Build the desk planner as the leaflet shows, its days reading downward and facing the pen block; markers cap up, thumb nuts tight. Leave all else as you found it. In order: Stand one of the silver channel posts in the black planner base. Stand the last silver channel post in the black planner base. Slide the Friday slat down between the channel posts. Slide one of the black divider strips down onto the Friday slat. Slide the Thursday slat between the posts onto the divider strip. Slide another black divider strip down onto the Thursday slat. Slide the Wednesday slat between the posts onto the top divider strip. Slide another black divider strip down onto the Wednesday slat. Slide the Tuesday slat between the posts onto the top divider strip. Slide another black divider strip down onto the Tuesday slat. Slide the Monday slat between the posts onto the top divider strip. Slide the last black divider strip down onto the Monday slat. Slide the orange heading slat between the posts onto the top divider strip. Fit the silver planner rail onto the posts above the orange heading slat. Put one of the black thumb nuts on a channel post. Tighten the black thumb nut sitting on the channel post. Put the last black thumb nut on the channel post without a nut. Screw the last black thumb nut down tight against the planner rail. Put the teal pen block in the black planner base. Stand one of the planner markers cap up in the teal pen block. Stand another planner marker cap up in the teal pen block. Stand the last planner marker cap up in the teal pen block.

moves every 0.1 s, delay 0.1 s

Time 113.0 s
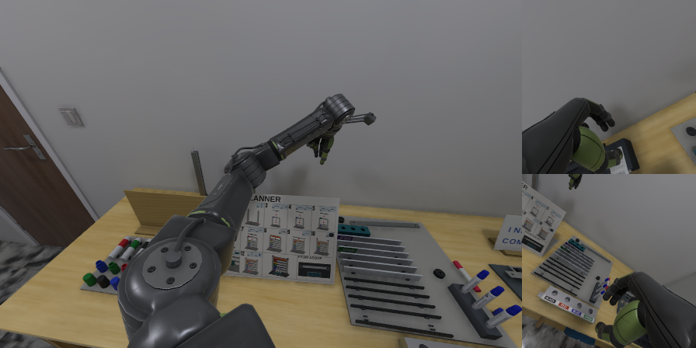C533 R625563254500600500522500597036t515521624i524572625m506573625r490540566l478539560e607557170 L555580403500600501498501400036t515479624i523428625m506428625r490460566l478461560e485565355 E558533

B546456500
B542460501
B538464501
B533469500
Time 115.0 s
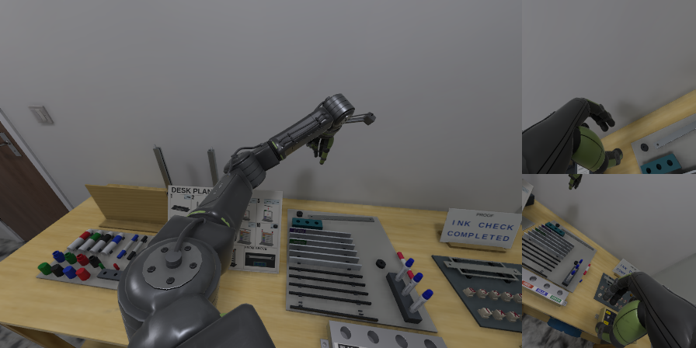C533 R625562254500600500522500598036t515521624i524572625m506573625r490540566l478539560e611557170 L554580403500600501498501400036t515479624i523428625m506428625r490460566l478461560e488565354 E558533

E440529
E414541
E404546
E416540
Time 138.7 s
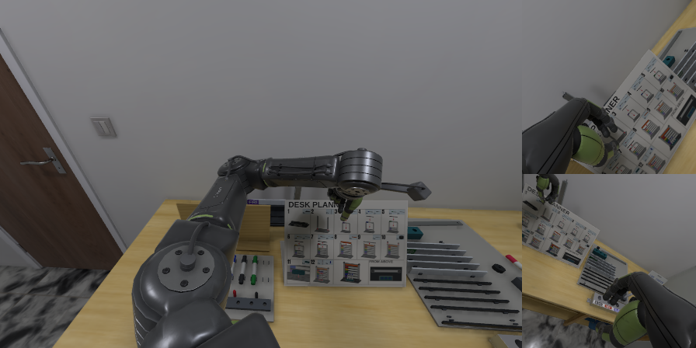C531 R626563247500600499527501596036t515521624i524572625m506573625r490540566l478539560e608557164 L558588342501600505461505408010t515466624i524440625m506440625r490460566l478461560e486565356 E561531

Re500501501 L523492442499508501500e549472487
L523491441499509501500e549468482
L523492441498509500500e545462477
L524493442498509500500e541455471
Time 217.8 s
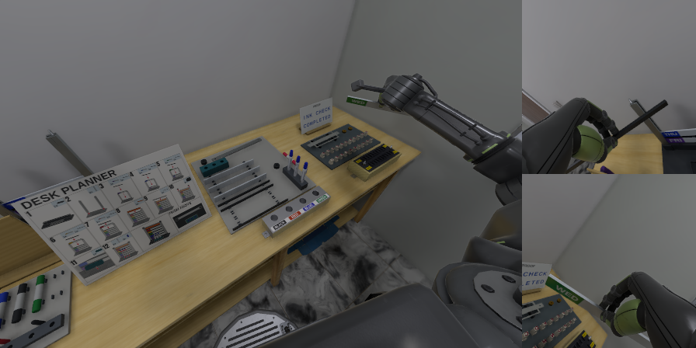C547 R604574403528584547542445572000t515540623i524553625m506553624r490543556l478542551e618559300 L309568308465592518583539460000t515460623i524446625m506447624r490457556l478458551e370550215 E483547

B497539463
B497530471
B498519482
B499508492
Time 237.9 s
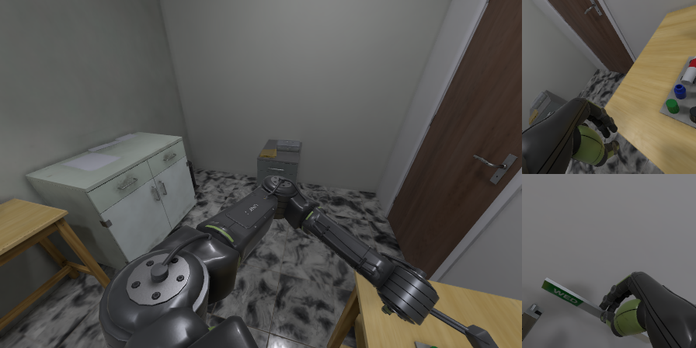C531 R699570184540591493589459480000t514539624i523551625m506553624r490543556l478542551e603563145 L579629308500600501434500425010t515466624i524440625m506441625r490460566l479461560e508573344 E555531

E453500
E424500
E396500
E372500
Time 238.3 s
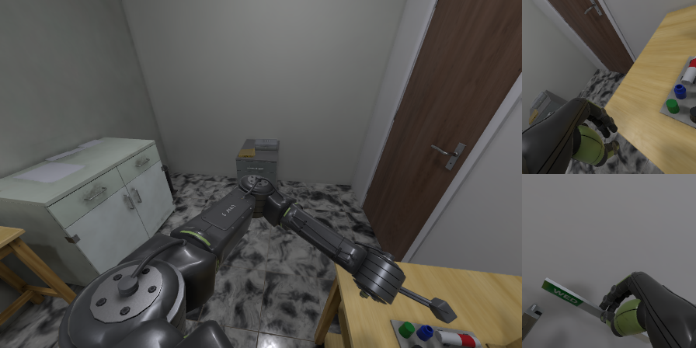C531 R704570218541591500591459495000t514539624i523551625m506553624r490543556l478542551e615563163 L564629320500600501447500415010t515466624i524440625m506441625r490460566l479461560e489573344 E545531

E352500
E339501
E333501
E334501
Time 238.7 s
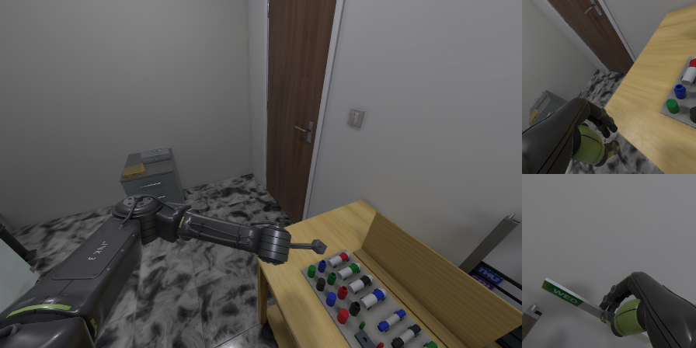C531 R673570335534591523578459548000t514539624i523551625m506553624r490543556l478542551e631562240 L501629340500600500505500400010t515466624i524440625m506441625r490460566l479461560e425573317 E511531

E342500
E355500
E374500
E400500
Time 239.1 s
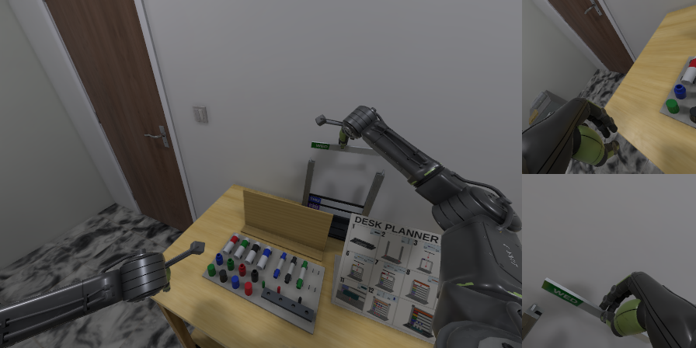C532 R563569422511591539528459587000t514539624i523551625m506553624r490543556l478542551e592562322 L428629314499600500568500427010t515466624i524440625m506441625r490460566l479461560e385573247 E470532

E430500
E460500
hold
hold
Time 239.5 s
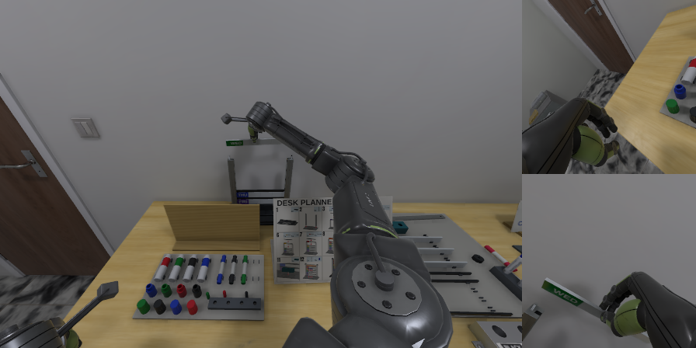C532 R490569431496591541496459591000t514539624i523551625m506553624r490543556l478542551e553562349 L402629283500600500590500456010t515466624i524440625m506441625r490460566l479461560e386573205 E450532

hold
hold
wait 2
R502503498
R504509498
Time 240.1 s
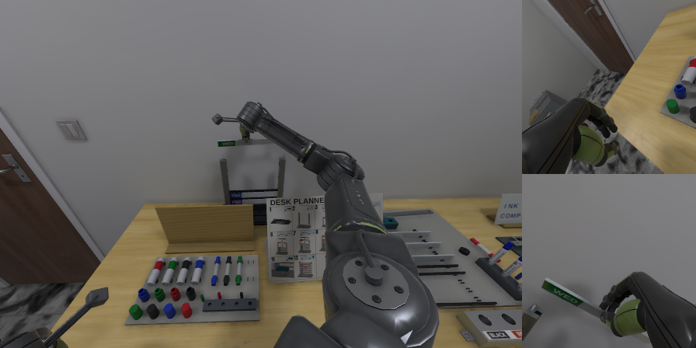C532 R485569431495591541494459591000t514539624i523551625m506553624r490543556l478542551e550562350 L401629280500600500591500458010t515466624i524440625m506441625r490460566l479461560e386573202 E448532

R505514498
R506516498
R505515498
R504511498500501500500t510546469i492471481m498475482
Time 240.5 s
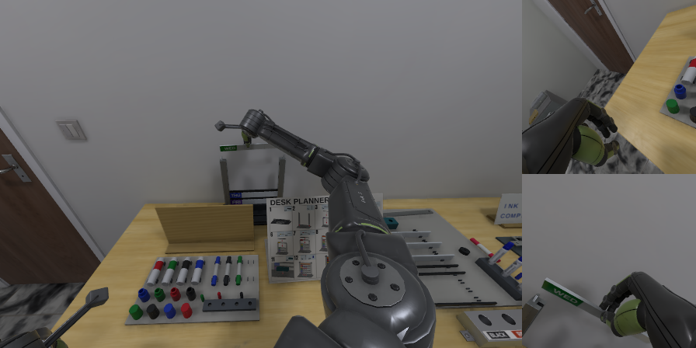C532 R487576431495591541494459591000t514539624i523551625m506553624r490543556l478542551e553564349 L401629280500600500591500458010t515466624i524440625m506441625r490460566l479461560e386573202 E448532

R502505498
hold
hold
R501502496505502499500
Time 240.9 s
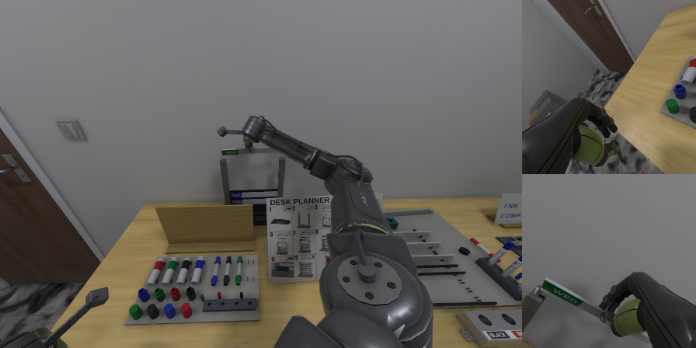C532 R488579431496591541494459591000t514539624i524551625m506553624r490543556l478542551e555564348 L401629280500600500591500458010t515466624i524440625m506441625r490460566l479461560e386573202 E448532

R502506493509505499500
R502508492511506499500
R502507493511506499500
R501507495507503499500
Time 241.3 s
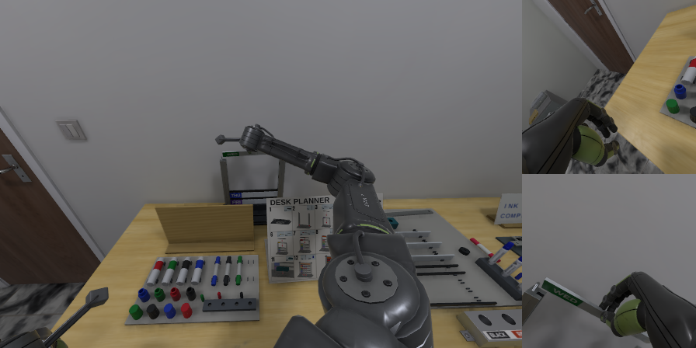C532 R489581430499586551499449586000t514539624i524551625m506553624r490543556l478542551e556566347 L401629280500600500591500458010t515466624i524440625m506441625r490460566l479461560e386573202 E448532

R500506497502501499500
R500505498
R500505498
R498503498
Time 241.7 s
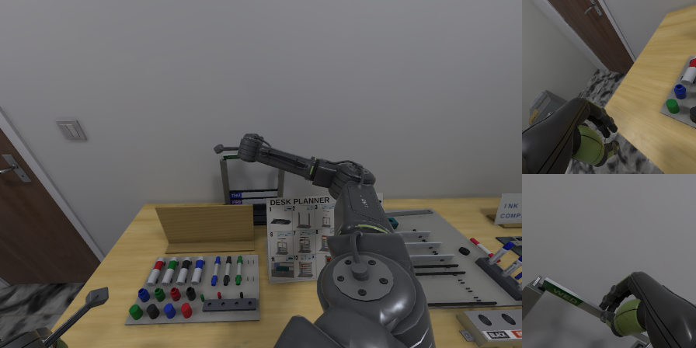C532 R489585429502583556501444583000t514539624i524551625m506553624r490543556l478542551e557567347 L401629280500600500591500458010t515466624i524440625m506441625r490460566l479461560e386573202 E448532

R496500498
R497500498500500501500
R500501499500500502500
R502501499499500502500
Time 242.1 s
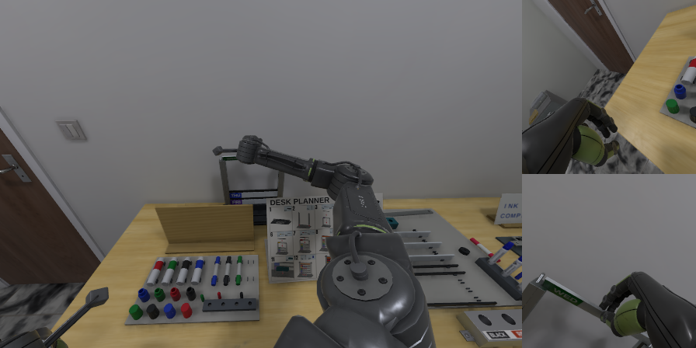C532 R488586429501583556501444583000t514539624i524551625m506553624r490543556l478542551e556568347 L401629280500600500591500458010t515466624i524440625m506441625r490460566l479461560e386573202 E448532

R502500499498500502500
R502499501493500501500
R501499503488500499500
R500498505485500499500
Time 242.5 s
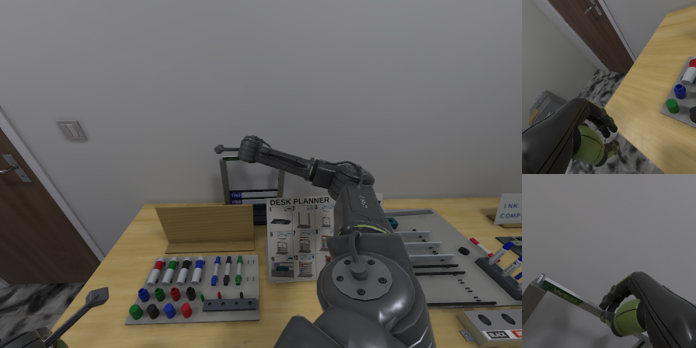C532 R488587429499586551503449586000t514539624i524551625m506553624r490543556l478542551e556567348 L401629280499600500591500458010t515466624i524440625m506441625r490460566l479461560e386573203 E448532

R500499506483500499500
R500499506481500499500
R500500505482500499500
R500500503490500499500
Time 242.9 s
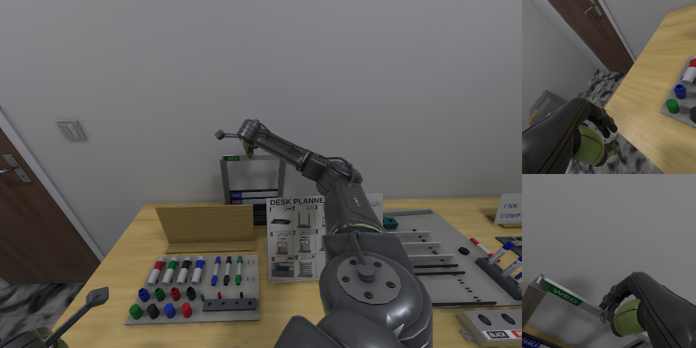C532 R488587431501596528502472596000t514539624i524551625m506553624r490543556l478542551e548566350 L401629281500600500591500458010t515466624i524440625m506441625r490460566l479461560e386573203 E448532

R500499500
R500498498500500500500
hold
R501498499500500500500
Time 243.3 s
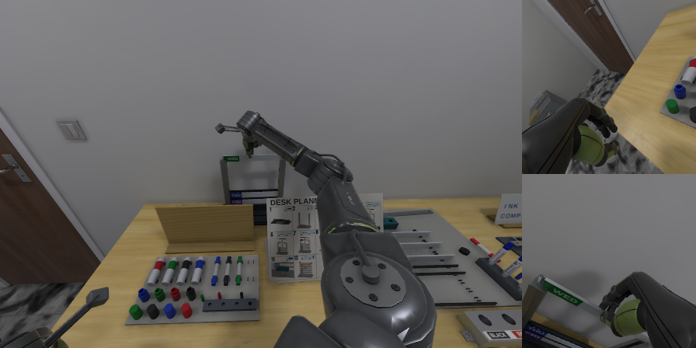C532 R488587432502598519502481598000t514539624i524551625m506553624r490543556l478542551e544565351 L401629280500600500591500458010t515466624i524440625m506441625r490460566l479461560e386573202 E448532

R500500501495500500500
R500502502491500500500
R500509502489500499500
R500516502490500499500
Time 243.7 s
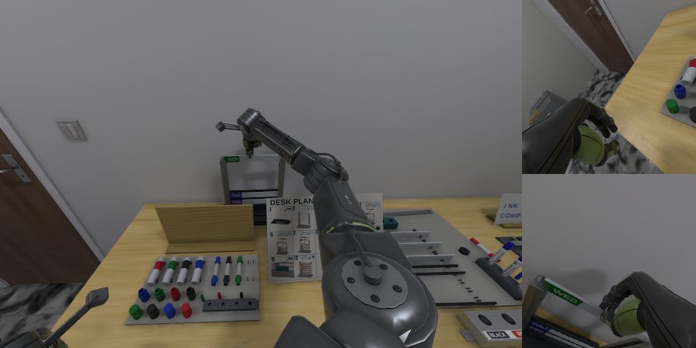C532 R488588432502599511502489599000t514539624i524551625m506553624r490543556l478542551e541565351 L401629280500600500591500458010t515466624i524440625m506441625r490460566l479461560e386573202 E448532

R500527501
R500536499499500500500e502510499
R501541498
R501542498
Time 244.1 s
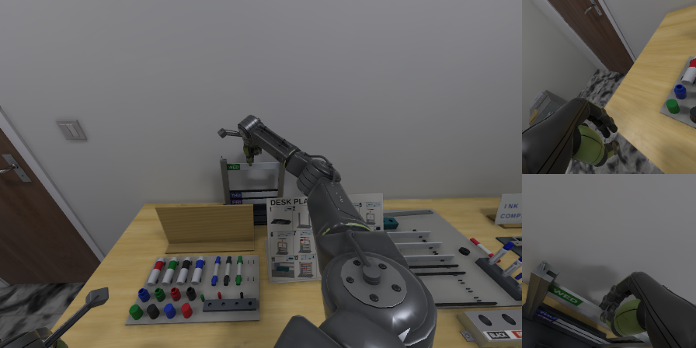C532 R488600433503600502502498600000t514539624i524551625m506553624r490543556l478542551e538567351 L401629280500600500591500458010t515466624i524440625m506441625r490460566l479461560e387573202 E448532

R500541498
R500538498
R500531498
R500522498
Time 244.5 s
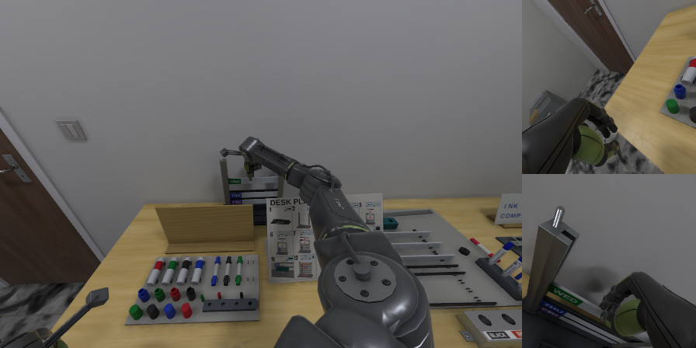C532 R489619433503600502502498600000t514539624i524551625m506553624r490543556l478542551e539574350 L401629280500600500591500458010t515466624i524440625m506441625r490460566l479461560e386573202 E448532

R500514498
R500508499
R501503499
R501500498
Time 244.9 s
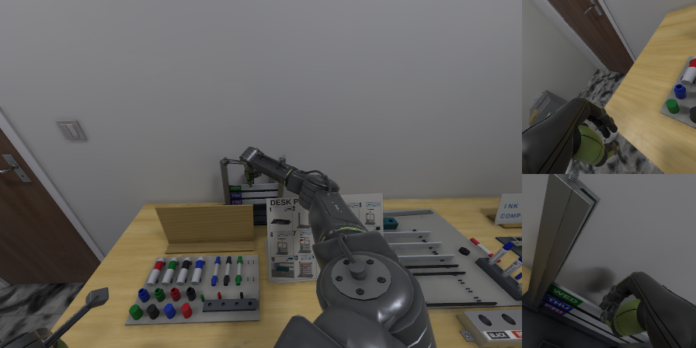C532 R488627433503600502502498600000t514539624i524551625m506553624r490543556l478542551e538577350 L401629280500600500591500458010t515466624i524440625m506441625r490460566l479461560e386573202 E448532

hold
hold
R500500498499500500500t508537479i494478487m498480487
R500500498t503514495i498492496m499493496
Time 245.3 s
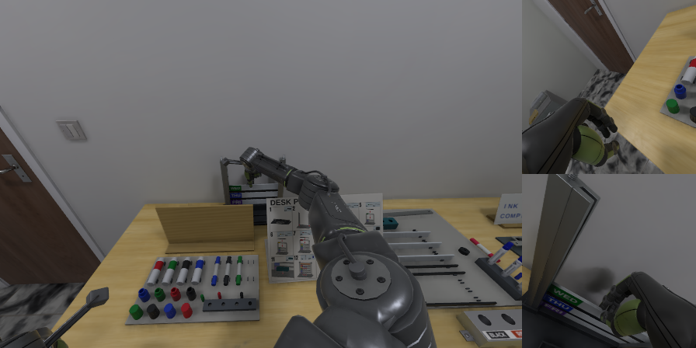C532 R488627433502600502502498600000t514539624i524551625m506553624r490543556l478542551e538577350 L401629280500600500591500458010t515466624i524440625m506441625r490460566l479461560e386573203 E448532

Rt500499500i500501500m500501500
Rt500497500i500503500m500503500
Rt500496500i500504500m500504500
hold
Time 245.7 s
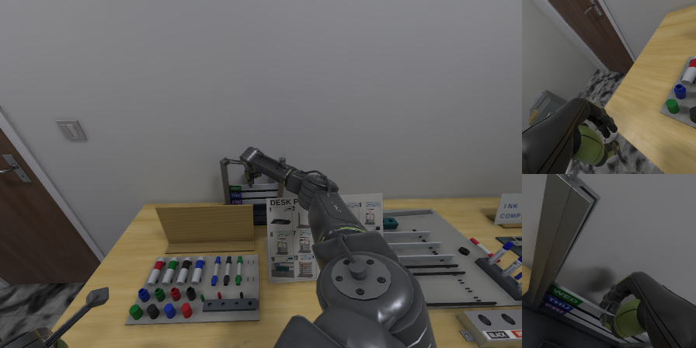C532 R488627433502600501502499600004t514536624i524554625m506556625r490543556l478542551e538577350 L401629280500600500591500458010t515466624i524440625m506441625r490460566l479461560e386573202 E448532

Ri500503500m500502500
Ri500503500m500502500r500500503l500499501
Rt501500500r500498506l501498505
Ri500502501m500501501r500499504l500499504
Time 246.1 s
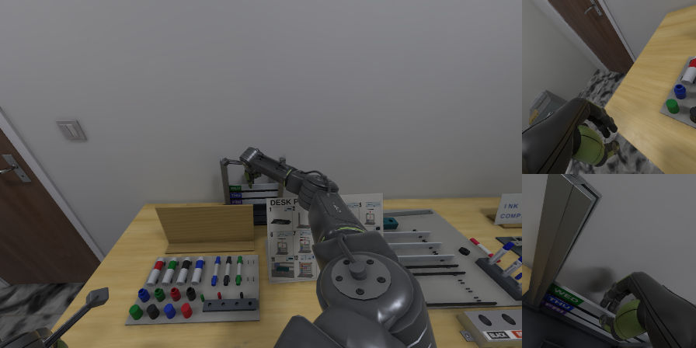C532 R488627433502600501502499600009t514534624i524558625m506559625r490543558l478541551e538577350 L401629280500600500591500458010t515466624i524440625m506441625r490460566l479461560e386573202 E448532

Rr500498505l500499503
Rr500498504l501498503
R501497499
R501490498r500500502l501499502
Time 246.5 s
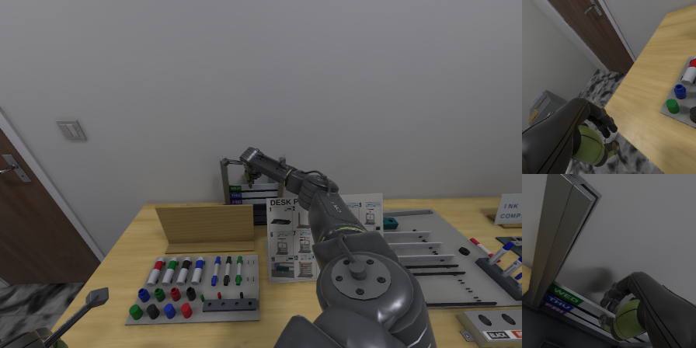C532 R488627433502600501502499600011t515534624i524560626m506559626r490540564l479538557e538577350 L401629280500600500591500458010t515466624i524440625m506441625r490460566l479461560e386573202 E448532

R501483496l500500501
R501479486r500500501
R501477473l500501501
R501480460
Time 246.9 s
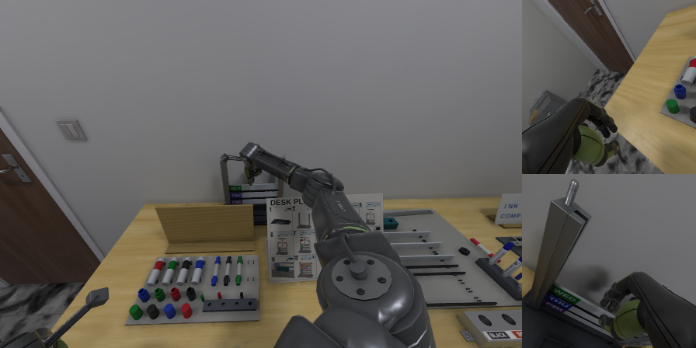C532 R489621429502600502502498600011t515534624i524559626m506559626r490540566l479538558e541575350 L401629280500600500591500458010t515466624i524440625m506441625r490460566l479461560e387573202 E448532

R498483451500498500500l500501501e530489495
R488480450500493500500
R477475454499489500500
R468472458499487500500
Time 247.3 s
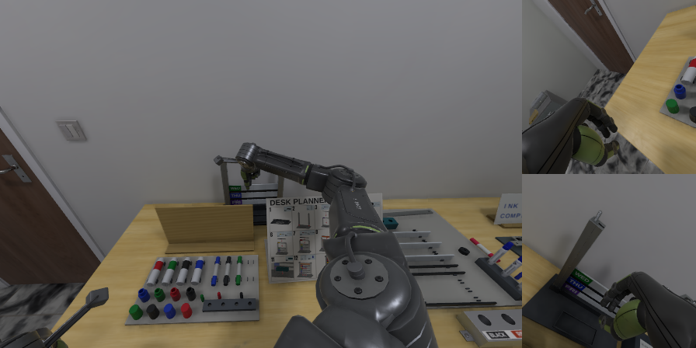C532 R485612410502600503495497600010t515534624i524559626m506559626r490540566l479539559e553571348 L401629280499600500591500458010t515466624i524440625m506441625r490460566l479461560e386573202 E448532

R463470461499485500500
R462469462499484500500
R463468462499484500500
R463468462499484500500
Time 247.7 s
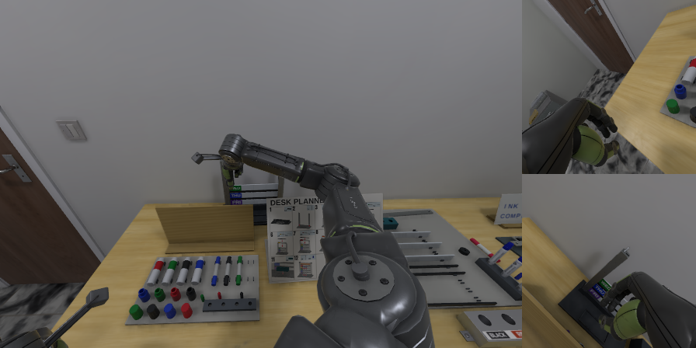C532 R470600393502600502473498596010t515534624i524559626m506559626r490540566l479539559e549570349 L401629280500600500591500458010t515466624i524440625m506441625r490460566l479461560e386573202 E448532

R464469463499485500500e472493506
R469473467499487500500e476494504
R474477472500489500500e477495503
R481483480500491501500e482496502
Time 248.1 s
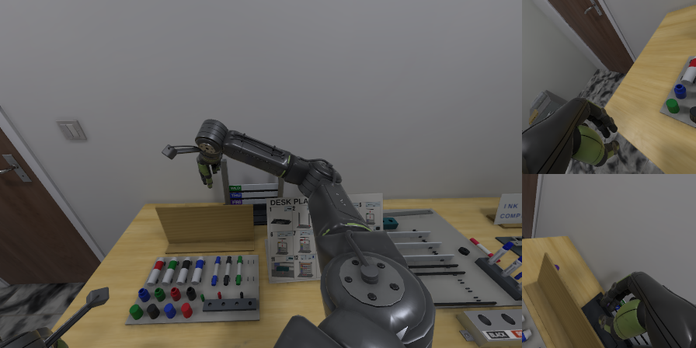C532 R455588379501600501454499589010t515534624i524559626m506559626r490540566l479539559e538568352 L401629280500600500591500458010t515466624i524440625m506441625r490460566l479461560e387573203 E448532

R487489486500494500500
R494492492
hold
hold
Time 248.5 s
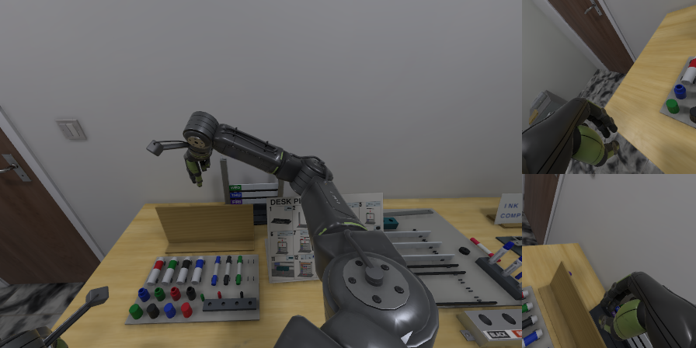C532 R450583374501600502447499585010t515534624i524559626m506559626r490540566l479539559e532566352 L401628280500600500591500458010t515466624i524440625m506441625r490460566l479461560e387573203 E448532

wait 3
L499499498
hold
L500499498
hold
hold
B498498496
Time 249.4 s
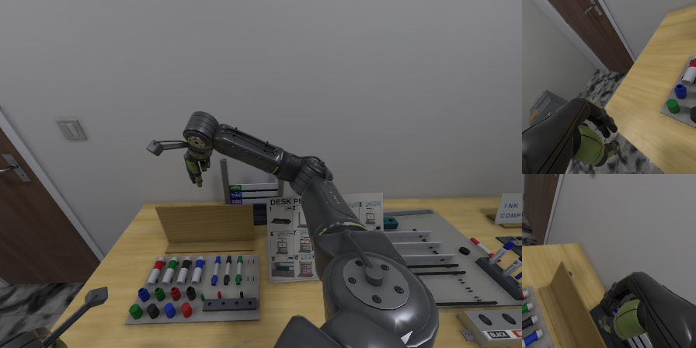C532 R450583374501600502447499585010t515534624i524559626m506559626r490540566l479539559e532566352 L401628280500600500591500458010t515466624i524440625m506441625r490460566l479461560e386573202 E448532

B493491484
B485482467
B476474452
B470468441
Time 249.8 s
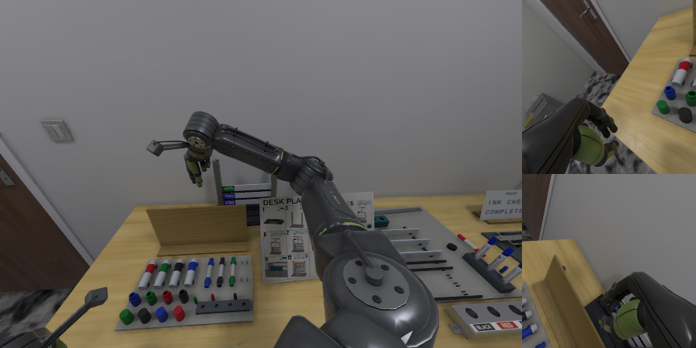C531 R451583374502600502447499585011t515534624i524559626m506559626r490540566l479539559e536566353 L402629280500600500591500458010t515466624i524440625m506441625r490460566l479461560e389573203 E448532

B467464434
B467464433
B469466437
B474472447
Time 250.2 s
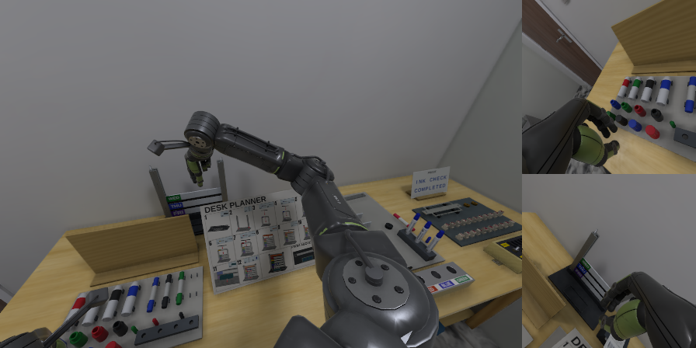C532 R450583374501600501447499585011t515534624i524559626m506559626r490540566l479539559e532566351 L401628280499600500591501458010t515466624i524440625m506441625r490460566l479461560e386572201 E448532

R495498496500499500500 B481479460
L496501497 B488487475
B495494488
B497492488
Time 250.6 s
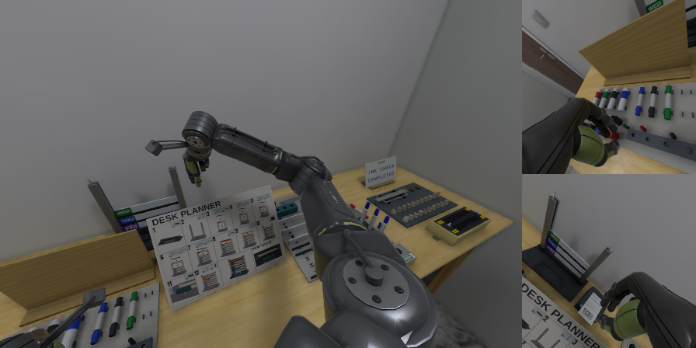C532 R449583374500600501447499585011t515534624i524559626m506559626r490540566l479539559e530566352 L399628280499600500591501458010t515466624i524440625m506441625r490460566l479461560e384573201 E448532

B494483474
B489471456
B485462443
B482457436
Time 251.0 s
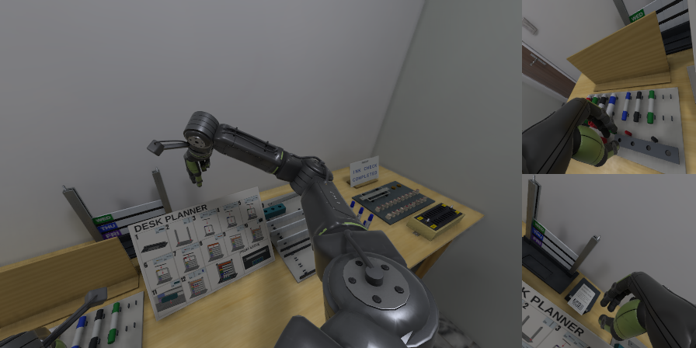C531 R451583375502600502447500585011t515534624i524559626m506559626r490540566l479539559e537566354 L402629281501600500591500458010t515466624i524440625m506441625r490460566l479461560e390573204 E448532

B481455434
B482457436
B484463444
R495498495 B488472456
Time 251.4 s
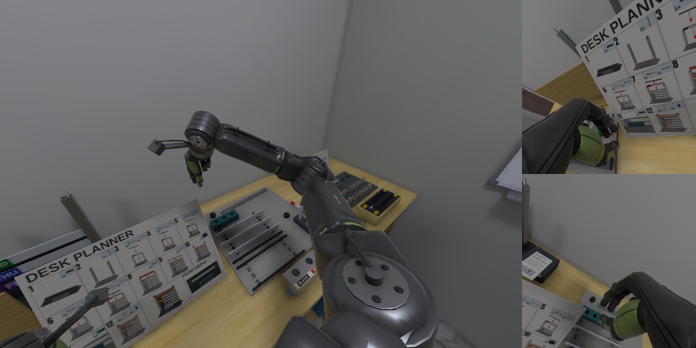C532 R450583374500600501447499585011t515534624i524559626m506559626r490540566l479539559e532566351 L401628280499600499591501458010t515466624i524440625m506441625r490460566l479461560e385572201 E448532

B493482472
B497492487
B499493490
B501485478
